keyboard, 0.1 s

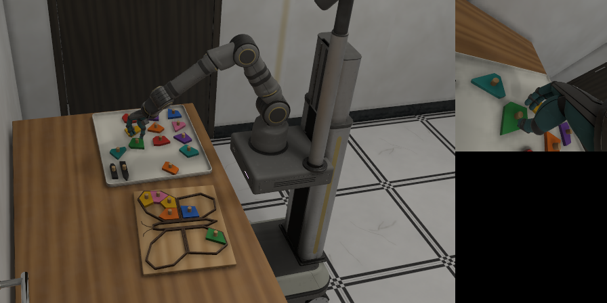R -247 1203 1739, 0 100 0, -82 0 57, 26, tips 12 20 104, 20 58 105, 6 59 106. Base. Camera 2053, 4 59 81, 100 -6 0

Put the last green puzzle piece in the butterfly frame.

> f7 x6 thumb 0 3 0 index 0 -2 0 middle 0 -3 0
